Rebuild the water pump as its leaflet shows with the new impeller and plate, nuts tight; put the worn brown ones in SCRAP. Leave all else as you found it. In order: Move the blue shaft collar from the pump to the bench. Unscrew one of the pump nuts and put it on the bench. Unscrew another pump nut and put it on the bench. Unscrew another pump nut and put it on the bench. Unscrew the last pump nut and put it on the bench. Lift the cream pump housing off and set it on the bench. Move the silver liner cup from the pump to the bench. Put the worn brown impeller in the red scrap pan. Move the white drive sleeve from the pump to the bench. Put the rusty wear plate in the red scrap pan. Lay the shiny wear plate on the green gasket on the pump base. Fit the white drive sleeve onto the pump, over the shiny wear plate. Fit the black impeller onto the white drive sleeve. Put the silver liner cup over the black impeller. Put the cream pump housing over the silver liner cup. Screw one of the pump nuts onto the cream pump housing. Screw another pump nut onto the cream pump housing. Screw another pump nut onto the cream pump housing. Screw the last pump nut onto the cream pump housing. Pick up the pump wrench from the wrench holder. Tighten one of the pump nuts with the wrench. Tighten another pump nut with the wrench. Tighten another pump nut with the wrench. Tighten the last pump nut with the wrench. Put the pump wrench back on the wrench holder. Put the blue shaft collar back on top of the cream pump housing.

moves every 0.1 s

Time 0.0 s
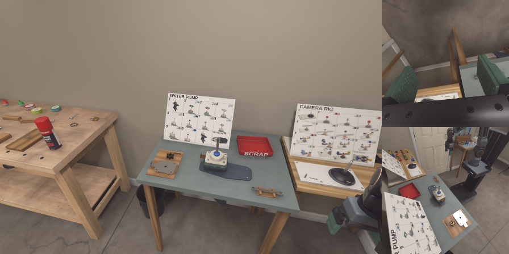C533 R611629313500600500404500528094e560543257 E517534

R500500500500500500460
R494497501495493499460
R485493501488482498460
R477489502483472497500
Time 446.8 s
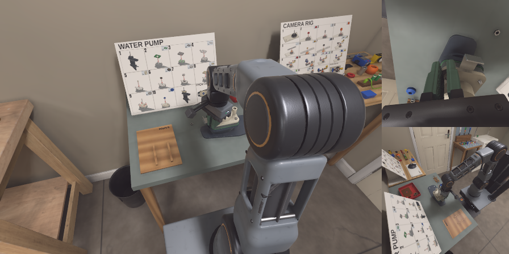C548 R522624364500600500444500583009e531538289 E486549

R498500507500557500500
R499500506501551500500
R500500504501536500500
R500500502500517500500
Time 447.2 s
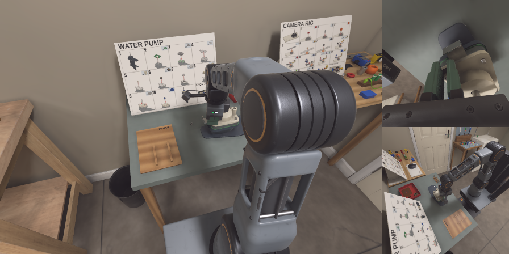C548 R521624366500600500512500599009e531538291 E486549

R500500500500505500500
hold
hold
R500500500500500500510
R500500500500500500506
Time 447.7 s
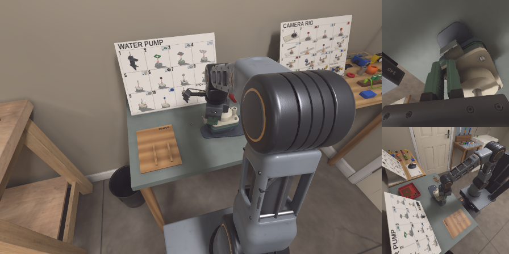C548 R521624366500600500516500599009e531538291 E486549

hold
hold
hold
hold
R500500498500486500500
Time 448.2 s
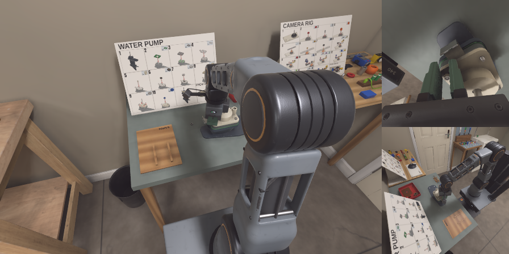C548 R521624366500600500516500599015e531538291 E486549

R500500495500463500500
R501500493500446500500
R503499493500440500500
R505500494500438500500
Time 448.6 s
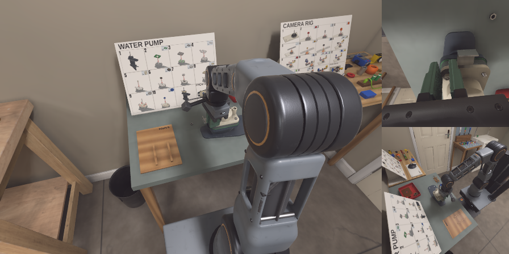C548 R522624364500600500451500587015e531538289 E486549

R505500495500438500500
R506500496500439500500
R507500497500439500500
R507500499500442500500
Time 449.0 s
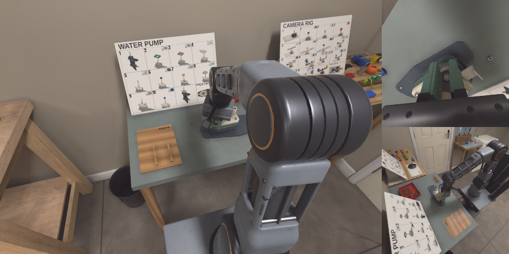C548 R524624362500600500401500517015e532537287 E486549

R506500501500449499500
R505500501500464499485
R502500500500483500500
R500500500500495500500
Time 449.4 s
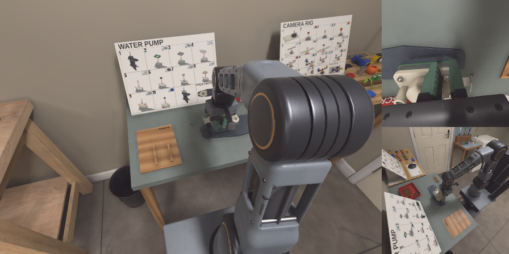C548 R526624362500600500406500465012e532537287 E486549

hold
hold
hold
R498500500500514500500
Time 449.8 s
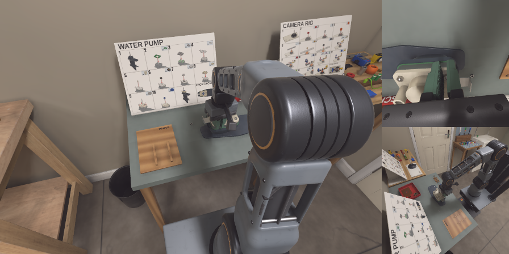C548 R526624362500600500406500466009e532537287 E486549

R495500499500537500500
R493500500500554501500
R492500501500560501500
R493500503500562501500
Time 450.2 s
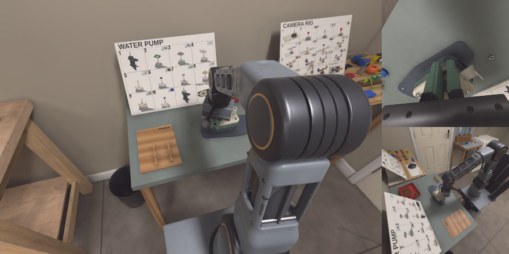C548 R523624362500600500409500541009e532537287 E486549

R494500505500562501500
R495500506500561500500
R496500507500561500500
R498500507500557500500
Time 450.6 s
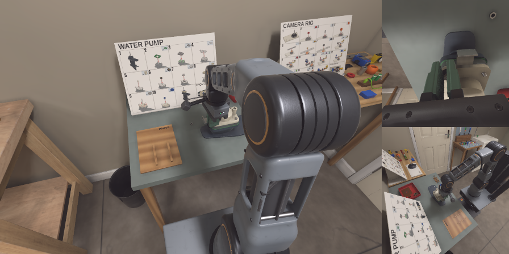C548 R521624365500600499474501597009e531538289 E486549

R499500506501551500500
R500500504501536500510
R500500502500517500506
R500500500500505500500
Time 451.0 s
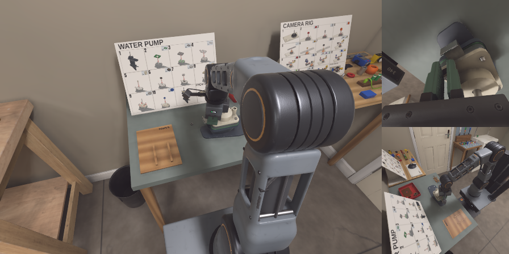C548 R521624366500600500516500599009e531539291 E486549

hold
hold
hold
R501500499500486500500
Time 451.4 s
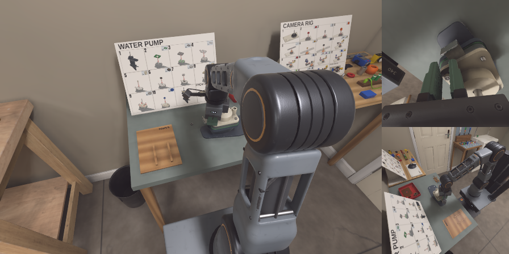C548 R521624366500600500515500599015e531538291 E486549

R501500496500463500500
R501500493500445500500
R502500493500439500500
R504500494500439500500
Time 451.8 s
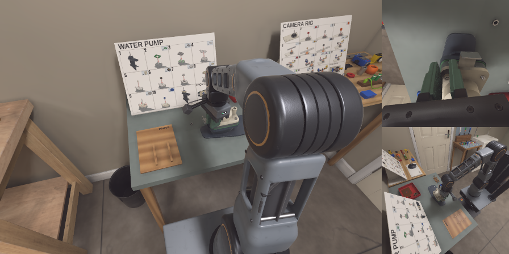C548 R522624364500600500441500581015e531538289 E486549

R506500495500439500500
R506499496500439500500
R507500497500438500500
R507500499500442500500
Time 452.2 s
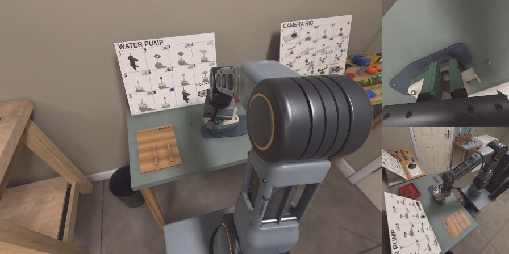C548 R525624362500600500400500506015e532537287 E486549

R506500500500449500500
R504500501500464500485
R502500501500483499500
hold
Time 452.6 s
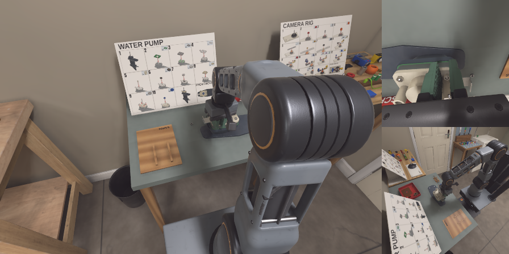C548 R526624362500600500407500464015e532537287 E486549

R500500500500500500500
hold
hold
R498500499500513500500
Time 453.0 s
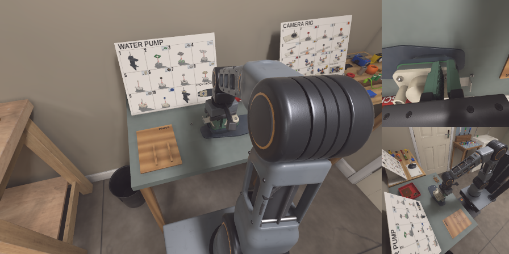C548 R526624362500600500406500466009e532537287 E486549

R495500499500537500500
R493500499499554500500
R493500501499560501500
R493500502500561501500
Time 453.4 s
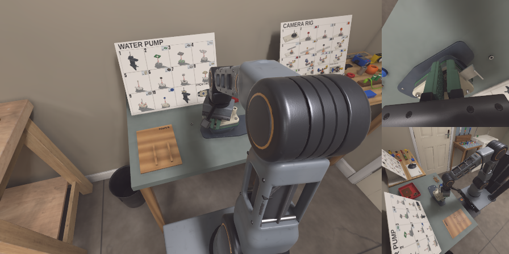C548 R523624362500600500409500541009e532537287 E486549

R494500504500562500500
R495500505500562500500
R496500506500561500500
R497500506500557500500
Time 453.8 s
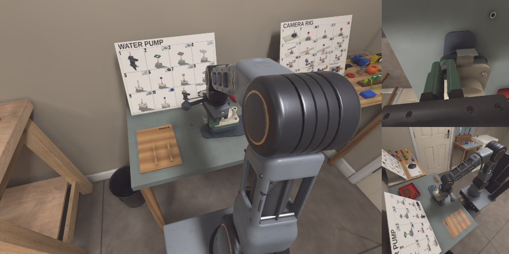C548 R521624365500600500473501596009e531538289 E486549

R499500506500551500500
R500500504501537500510
R500500502501518500506
hold
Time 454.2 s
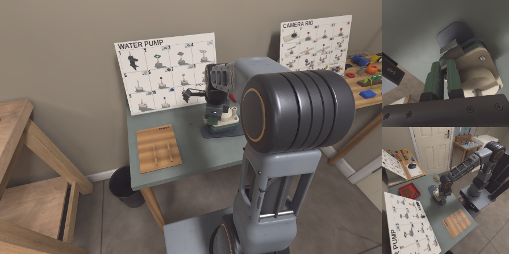C548 R521624366500600500517500599014e531538291 E486549

hold
hold
hold
R500500498500486500500
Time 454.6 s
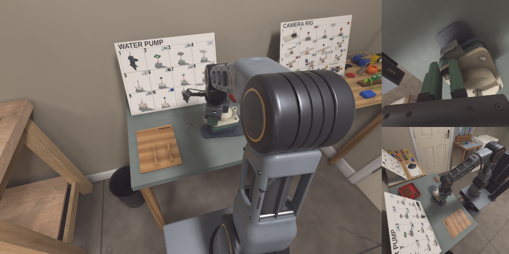C548 R521624366500600500515500599015e531538291 E486549

R500500495500463500500
R501500494500445500500
R503500493500439500500
R504500494500439500500
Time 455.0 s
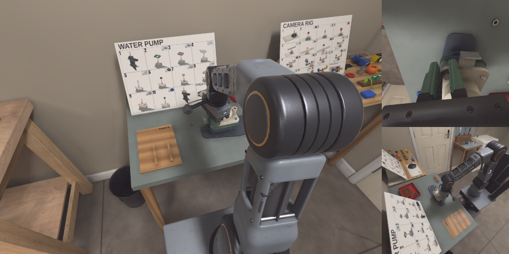C548 R522624363500600500441500581015e531538289 E486549

R505500495500439500500
R506500496500439500500
R507500497499438500500
R507500499500442500500
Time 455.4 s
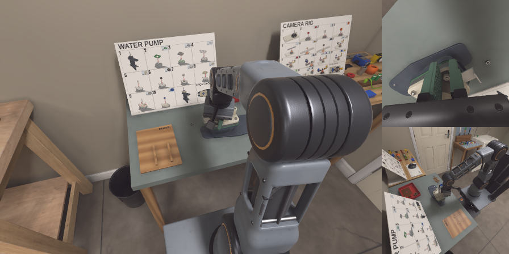C548 R524624362500600500400500506015e532537287 E486549

R507500501500449500500
R505500501500464499485
R502500500500483499500
hold
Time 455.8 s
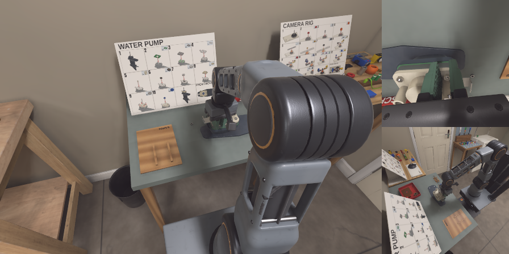C548 R526624362500600500406500465015e532537287 E486549

hold
R500500500500500500500
hold
hold
hold
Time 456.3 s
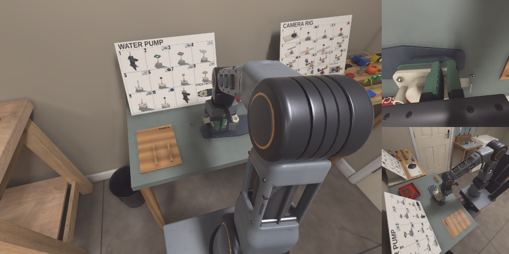C548 R526624362500600500406500465009e532537287 E486549

hold
hold
R498500500500513500500
R495500500500537500500
R493500500500554500500
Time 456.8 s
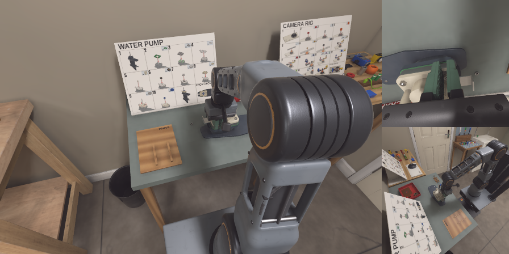C548 R525624362501600500401501487009e532537287 E486549

R492500502500560501500
R493500503500561501500
R494500505500561501500
R495500506500562500500
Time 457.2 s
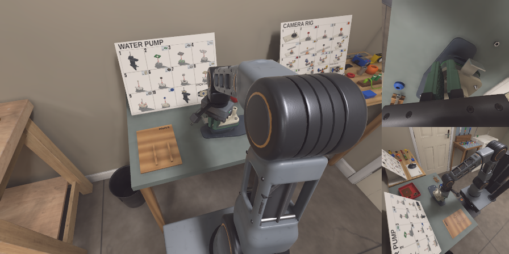C548 R522624363500600499427500568009e532538288 E486549

R496500507500562500500
R498500507501557500500
R499500506501550500500
R500500504500536500500
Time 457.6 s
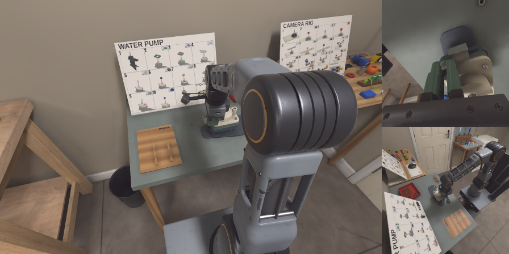C548 R521624366500600500500500600009e531538290 E486549

R501500502500518500500
hold
hold
R500500500500500500510
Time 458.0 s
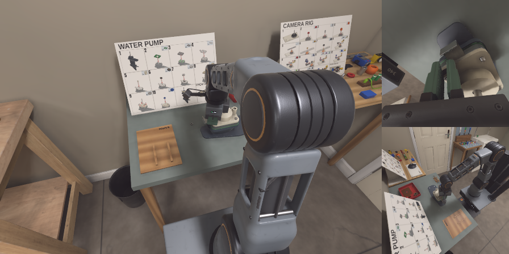C548 R521624366500600500516500599009e531538291 E486549

R500500500500500500506
hold
hold
R500500499500495500500
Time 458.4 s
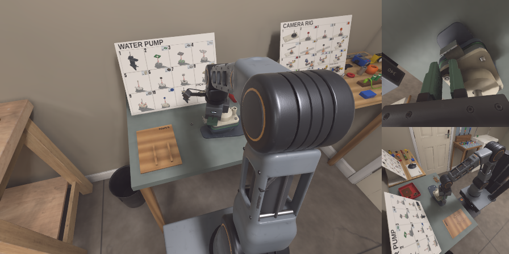C548 R521624366500600500516500599015e531539291 E486549

R501500496500475500500
R501500494500453500500
R502499493500441500500
R503500494500439500500
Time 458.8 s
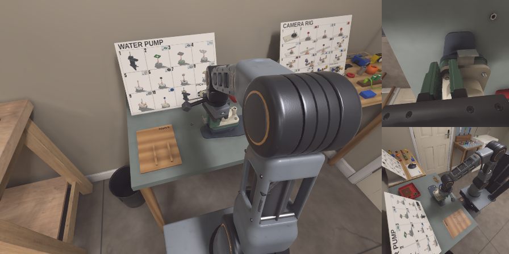C548 R522624364500600500451500587015e531538289 E486549

R505500494500438500500
R506500495500438500500
R507500497500439500500
R507500498500440500500
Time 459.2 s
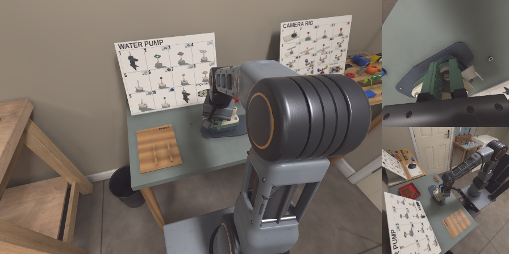C548 R524625362500600500401500517015e532538287 E486549

R506500500500446500500
R505500500500455500485
R503500501500473500500
hold
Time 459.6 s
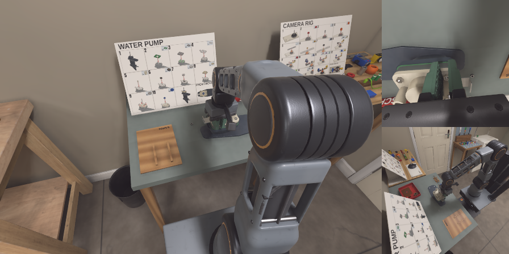C548 R526624362500600500407499464010e532537287 E486549

hold
R500500500
hold
R499500500500504500500
R497500499500524500500
